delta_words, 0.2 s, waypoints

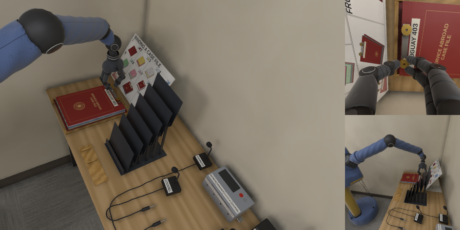R -164 936 1025, -1 100 0, -85 -1 -53, 13, tips 0 -17 176, 15 19 178, -15 17 177. Base. Camera 1014, 13 73 67, 98 -18 0

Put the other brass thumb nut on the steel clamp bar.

R down 4 near 1 close 12t500509497i500492497m500494498 B500500500
